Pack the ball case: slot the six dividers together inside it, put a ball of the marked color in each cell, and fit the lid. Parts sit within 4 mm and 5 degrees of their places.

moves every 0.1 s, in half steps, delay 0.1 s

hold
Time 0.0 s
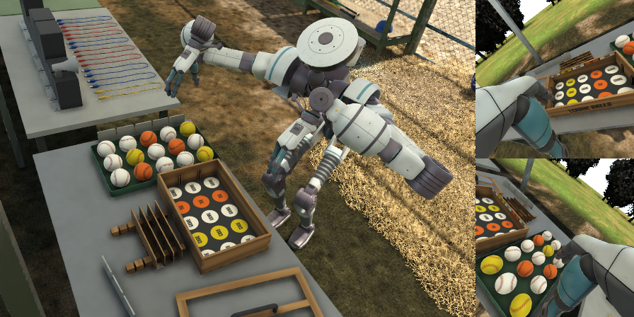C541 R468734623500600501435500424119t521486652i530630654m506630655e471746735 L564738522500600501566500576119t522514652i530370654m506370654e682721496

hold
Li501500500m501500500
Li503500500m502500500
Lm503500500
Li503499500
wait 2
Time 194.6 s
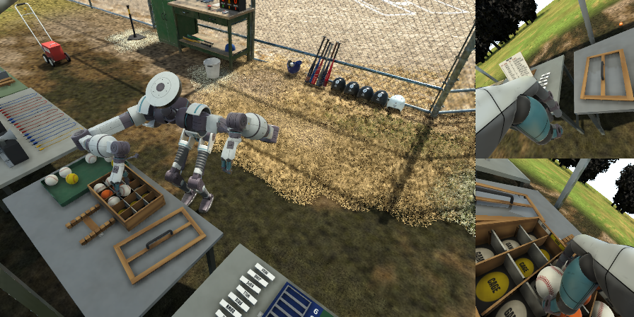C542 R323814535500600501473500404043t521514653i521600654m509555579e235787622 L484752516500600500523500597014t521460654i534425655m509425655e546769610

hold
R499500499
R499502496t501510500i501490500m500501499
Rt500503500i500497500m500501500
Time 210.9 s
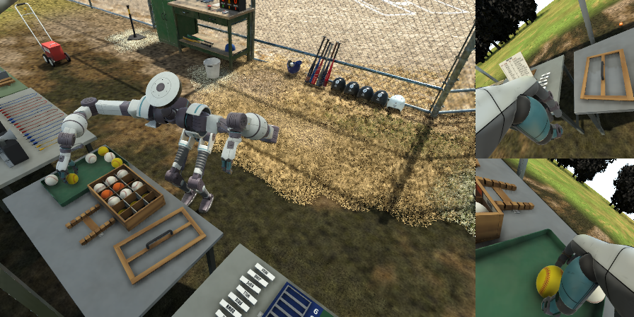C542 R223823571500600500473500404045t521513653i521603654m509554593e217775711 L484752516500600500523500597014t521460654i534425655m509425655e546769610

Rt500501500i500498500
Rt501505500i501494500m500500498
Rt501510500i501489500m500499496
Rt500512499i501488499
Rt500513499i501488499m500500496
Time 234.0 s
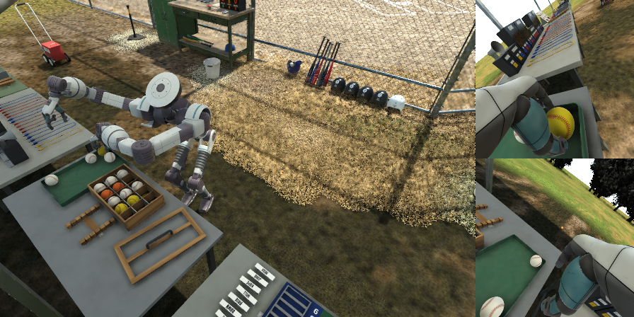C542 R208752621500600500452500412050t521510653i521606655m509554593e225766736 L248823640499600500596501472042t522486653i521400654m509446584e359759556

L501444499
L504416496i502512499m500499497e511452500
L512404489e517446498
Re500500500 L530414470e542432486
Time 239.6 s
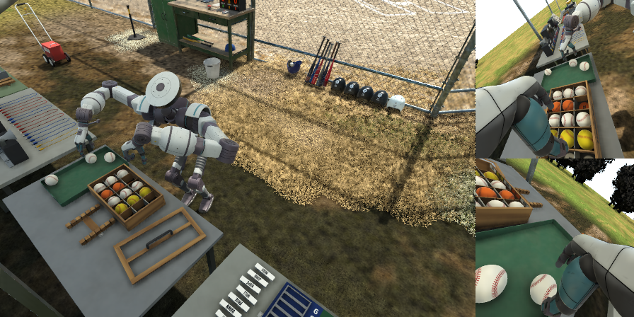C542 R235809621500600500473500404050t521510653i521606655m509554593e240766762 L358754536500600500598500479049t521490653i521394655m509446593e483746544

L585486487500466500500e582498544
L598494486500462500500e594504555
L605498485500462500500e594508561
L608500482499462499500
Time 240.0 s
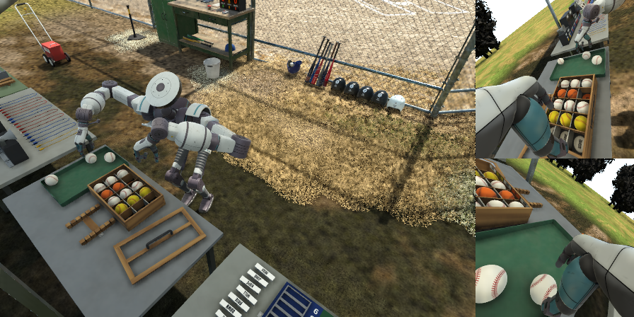C542 R235809621500600500473500404050t521510653i521606655m509554593e240766762 L379752533500600501600500507049t521490653i521394655m509446593e503747555

L608500482499462499500
L607500483500464500500
L607500483500464500500
L608500482500462497500e564516566
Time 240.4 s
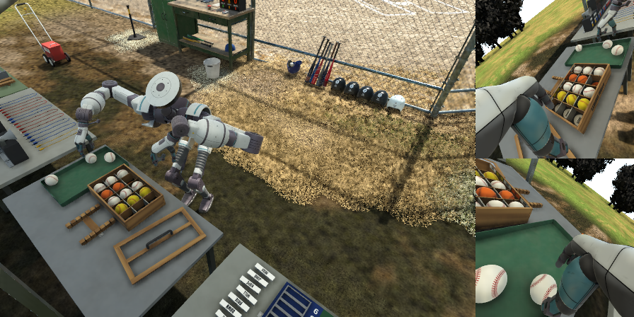C542 R235809621500600500473500404050t521510653i521606655m509554593e240766762 L402752529499600500594501534049t521490653i521394655m509446593e520753570

L607500483500462497500e559514568
L607498483499462499500
L607498483500462500500
L608500482501464499500
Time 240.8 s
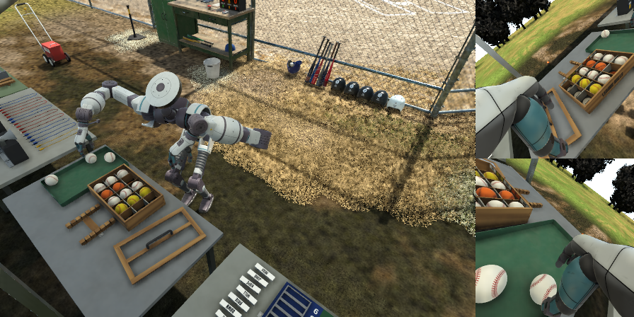C542 R235809621500600500473500404050t521510653i521606655m509554593e240766762 L426752525499600500580500560049t521490653i521394655m509446593e533758584

L607500483500464497500
L607500483499462499500
L607500483499462499500
L608500482499462499500
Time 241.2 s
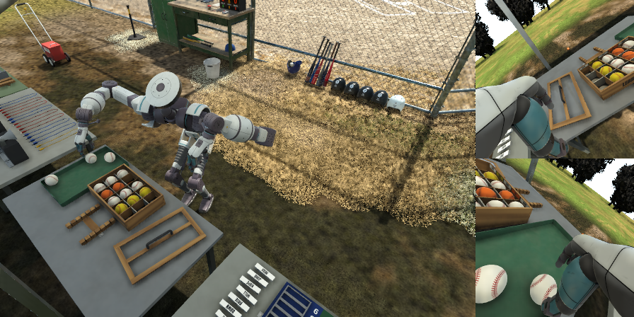C542 R235809621500600500473500404050t521510653i521606655m509554593e240766762 L449752521499600500560500580049t521490653i521394655m509446593e540763597

L607498483500462497500
L607500483500462497500
L606500482499464499500
L597500484499466499500
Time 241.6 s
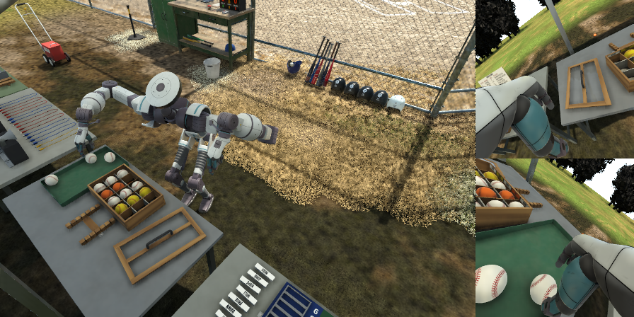C542 R235809621500600500473500404050t521510653i521606655m509554593e240766762 L473752518499600500535500594049t521490653i521394655m509446593e545767607

L580498486500472497500
L544500492500484497500
L513500496
hold
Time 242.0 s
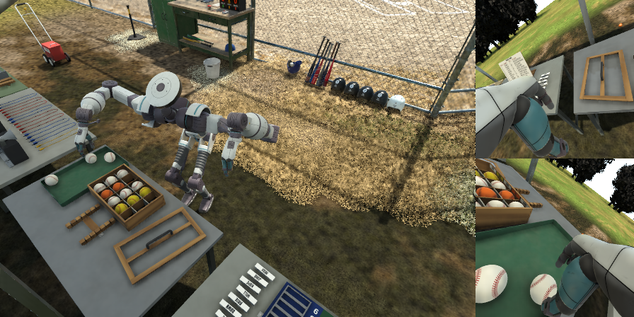C542 R235809621500600500473500404050t521510653i521606655m509554593e240766762 L484752516499600500522500597049t521490653i521394655m509446593e546768611

hold
L499500499
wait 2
L499500499
hold
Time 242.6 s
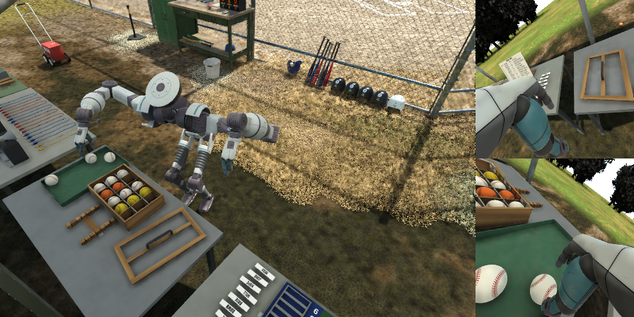C542 R235809621500600500473500404050t521510653i521606655m509554593e240766762 L484752516500600500523500597049t521490653i521394655m509446593e546768610

hold
hold
R499518499
R496538498
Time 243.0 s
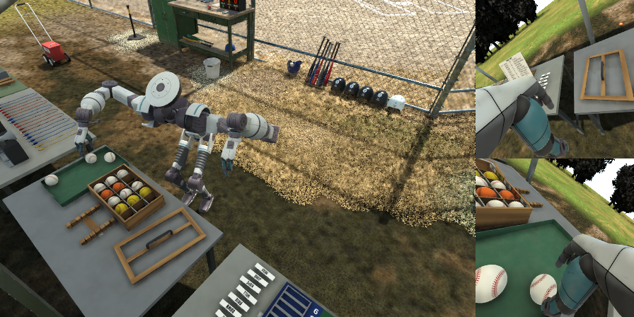C542 R235811621500600500473500404050t521510653i521606655m509554593e240766762 L484752515500600500523500597049t521490653i521394655m509446593e546768610

R496546501501500501500
R497544500
R500540500
R500534500
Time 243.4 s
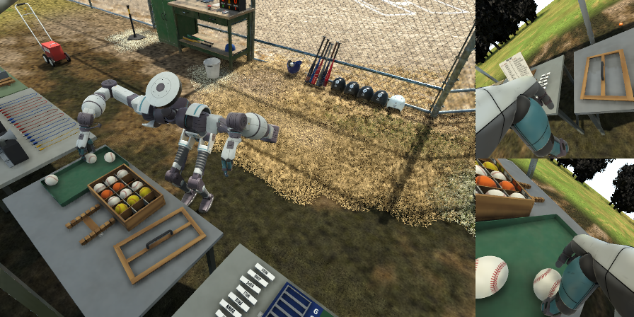C542 R234820621500600500473500404050t521510653i521606655m509554593e240764762 L484752515500600500523500597049t521490653i521394655m509446593e546768610

R499520501
hold
hold
Rt500501500i500498500
Rt500504500i500495500
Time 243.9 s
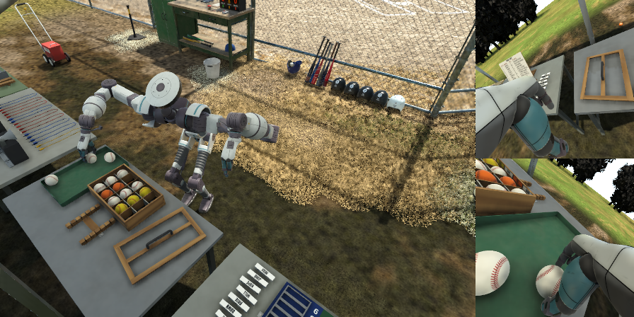C542 R234823621500600500473500404050t521510653i521606655m509554593e240764762 L484752515500600500523500597049t521490653i521394655m509446593e546768610

Ri500495500
Rt500504500i500495500
Rt500504500i500499500
Rt501503500i501496500m500500499
Rt501507500i501492500m500500496
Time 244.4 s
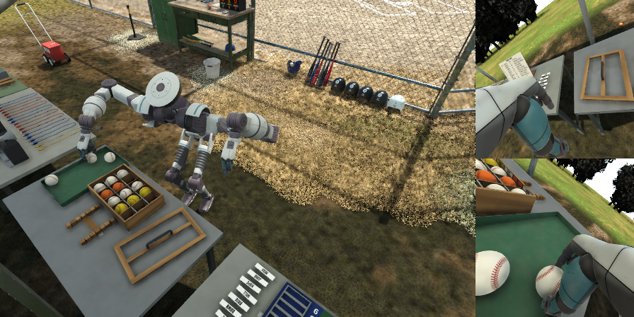C542 R234823621500600500473500404044t521513653i521602655m509554593e240764762 L484752515500600500523500597049t521490653i521394655m509446593e546768610

Rt501511499i502487499
Rm500500496
Rt500513499i501487499m500500496
Rm500500496
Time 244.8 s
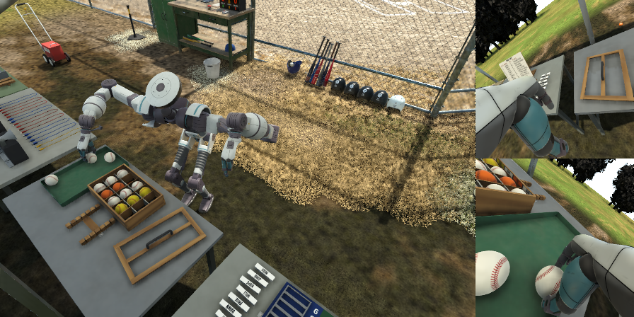C542 R234823621500600500473500404043t522514653i522600654m509554588e240764762 L484752515500600500523500597049t521490653i521394655m509446593e546768610

Rm500500496
Rm500500496
R500496500e500508503
R500472500m500500496e500510503
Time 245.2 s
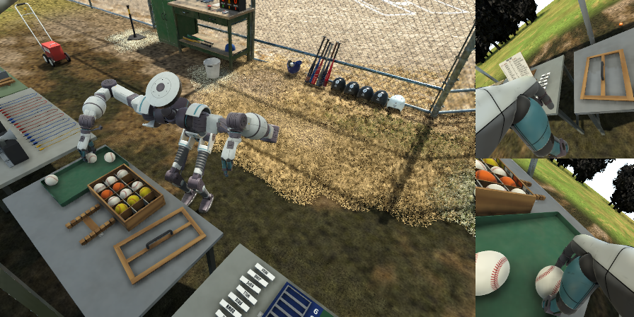C542 R234823621500600500473500404043t521514653i521600654m509555583e240765762 L484752515500600500523500597049t521490653i521394655m509446593e546768610

R501442499e497506497
R506414495e492504491
R512402486m500501498e483502478
R528414463e463506447
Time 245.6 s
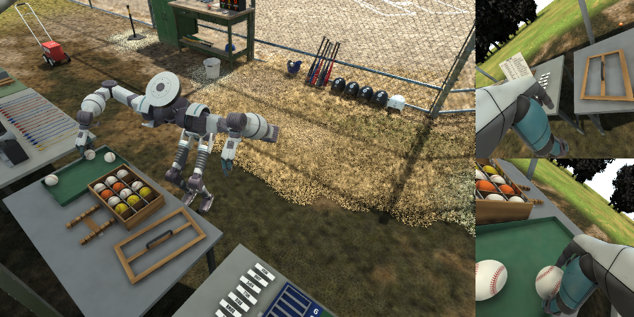C542 R235809621499600500473500404043t521514653i521600654m509555580e238766760 L484752516500600500523500597049t521490653i521394655m509446593e546768610

R548438440e447506421
R561468422e439508404
R567490416
R570498414
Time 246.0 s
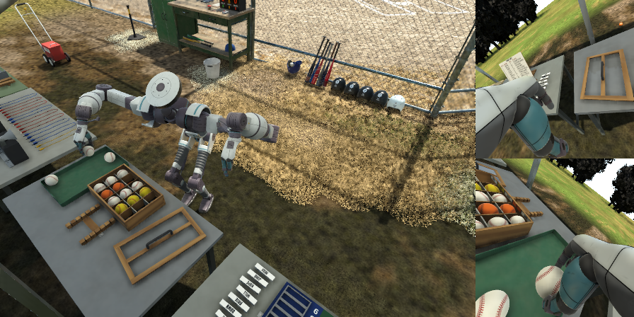C542 R245798607499600500473500404043t521514653i521600654m509556579e226767740 L483752515500600500523500597049t521490653i521394655m509446593e546768610

R571500415
R570500417
R569500415
R569500415
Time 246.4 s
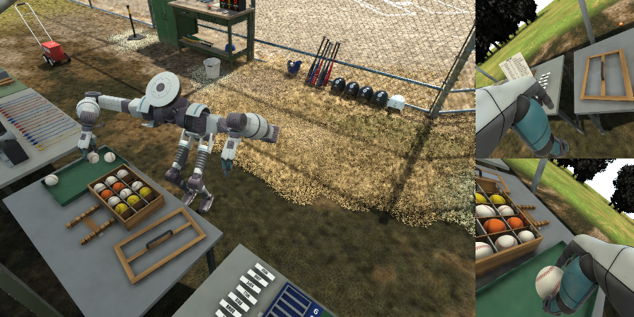C542 R260798589499600501473500404043t521514653i521600654m509556579e217769713 L484752515500600500523500597049t521490653i521394655m509446593e546768610

R569500415e480502369
R570500417e488502369
R570498417499500499500e498502368
R570500417
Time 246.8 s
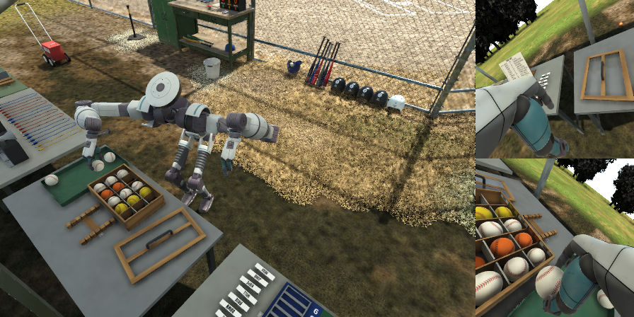C542 R276798571500600500473500404043t521514653i521600654m509556579e214770683 L484752515500600500523500597049t521490653i521394655m509446593e546768610

R567498416
R569500418
R570500417
R569500415e535496381
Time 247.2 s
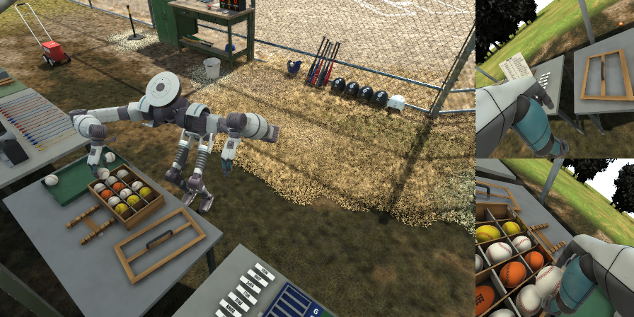C542 R291798553500600500473500404043t521514653i521600654m509556579e219771655 L483752515500600500523500597049t521490653i521394655m509446593e546768610

R569500415e539492388
R569498418e543494396
R569498418
R567498416
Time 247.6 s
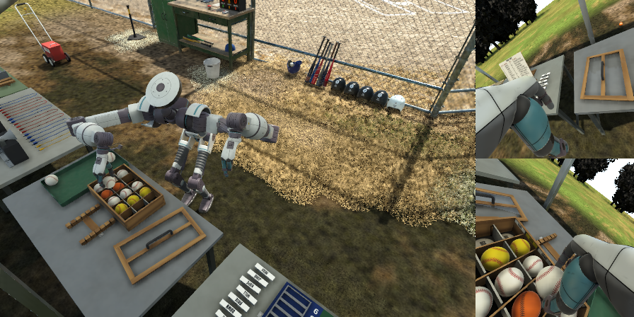C542 R306798535500600501473501404043t521514653i521600654m509556579e228770631 L484752515500600500523500597049t521490653i521394655m509446593e546768610

R567500416
R567500416
R569500418
R569498418
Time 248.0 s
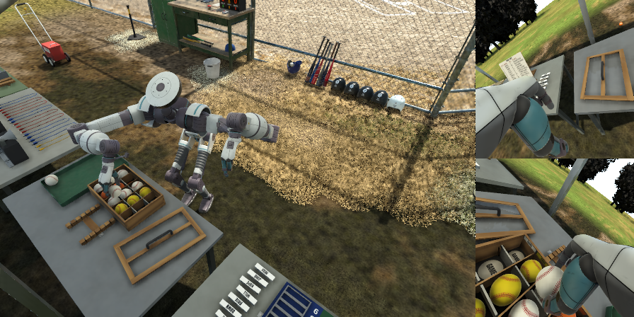C542 R321798516500600501473501404043t521514653i521600654m509556579e242769611 L484752515500600500523500597049t521490653i521394655m509446593e546768610

R566498418
R560504423
R551512434
R539528451
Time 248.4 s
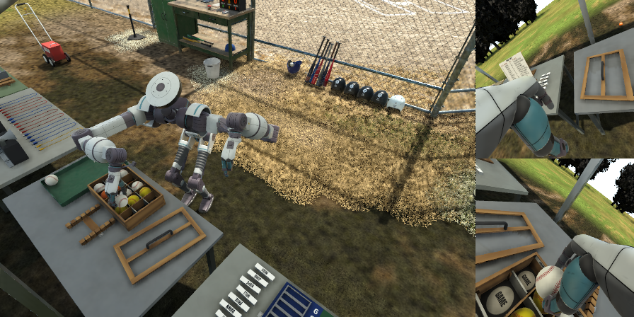C542 R335799499500600501473501404043t521514653i521600654m509556579e256769597 L484752515500600500523500597049t521490653i521394655m509446593e546768610

R527542467
R513550482
R502548493
R499528499
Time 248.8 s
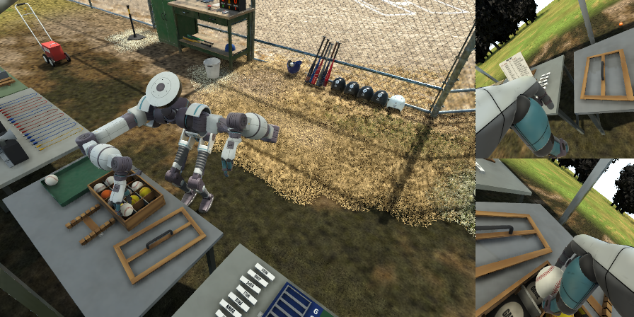C542 R341808493500600500473500404043t521514653i521600654m509556579e260774594 L484752515500600500523500597049t521490653i521394655m509446593e546768610

hold
hold
R501500501
R500500500
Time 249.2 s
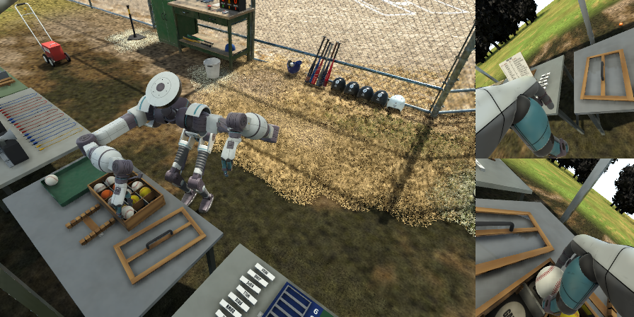C542 R341810493500600500473500404043t521514653i521600654m509556579e260774594 L484752515500600500523500597049t521490653i521394655m509446593e546768610

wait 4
R499500499
R497498497t501510500i501491500
Rt500503500i500497500
Rt500499500i500501500
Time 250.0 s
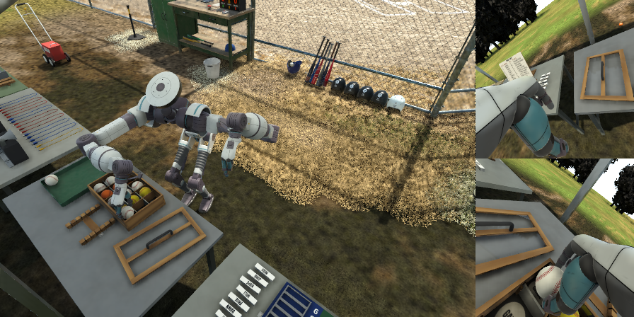C542 R340810492500600500473500404043t521514653i521600655m509556579e260774594 L484752515500600500523500597049t521490653i521394655m509446593e546768610

hold
Rt500499500
Rt500497500i500504500m500499505
Rt500496500i500505500m500500507
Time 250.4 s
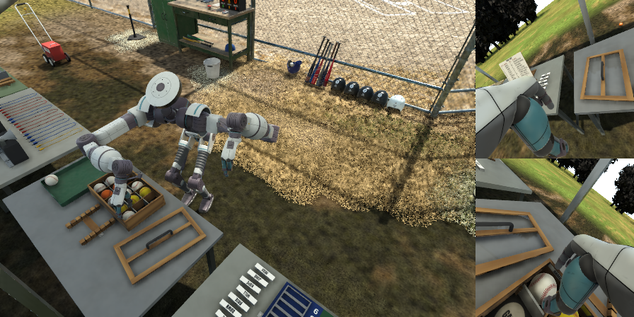C542 R340810492500600500473500404045t521513653i521601655m509556579e260774594 L484752516500600500523500597049t521490653i521394655m509446593e546768610

Rt500497500m500501509
Rm500500508
Rm500499506
Rm500499504
